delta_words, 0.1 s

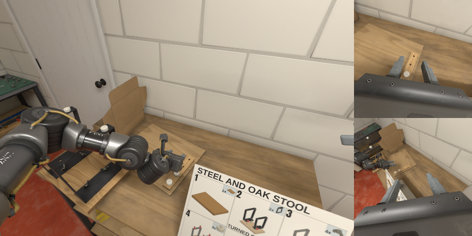R 391 252 280, -47 57 67, 82 0 57, 70. L -2 553 478, 34 57 75, 91 0 -41, 46. Base. Camera 724, 0 60 80, 100 0 0

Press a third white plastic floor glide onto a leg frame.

R right 0 L left 1 down 54 away 1 tipaway 0 B500500500
